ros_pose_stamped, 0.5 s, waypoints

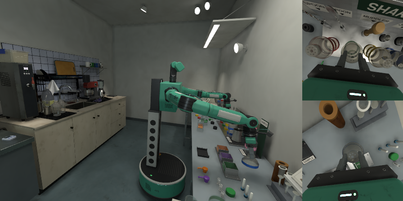R 627 -595 143, 20 -7 -98, -30 -95 0, 35. L 701 255 172, 21 1 -98, 0 -100 -1, 36. Base. Camera 226 -1463 605, -26 94 -20, 96 27 4
right_pose: {position: {x: 0.6269, y: -0.5952, z: 0.1434}, orientation: {x: 0.982, y: -0.152, z: 0.106, w: 0.019}}
right_gripper: {position: 0.0353}
left_pose: {position: {x: 0.7011, y: 0.2545, z: 0.1725}, orientation: {x: -0.994, y: 0.000, z: -0.105, w: 0.005}}
left_gripper: {position: 0.0356}
base: {forward: 0.0000, left: 0.0000, turn_left: 0.000}

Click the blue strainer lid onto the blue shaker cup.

right_pose: {position: {x: 0.5946, y: -0.5160, z: 0.2151}, orientation: {x: 0.989, y: -0.106, z: 0.105, w: 0.012}}
right_gripper: {position: 0.0222}
left_pose: {position: {x: 0.6979, y: 0.2595, z: 0.1920}, orientation: {x: -0.995, y: -0.003, z: -0.103, w: 0.001}}
left_gripper: {position: 0.0555}
base: {forward: -0.0001, left: 0.0002, turn_left: 0.000}
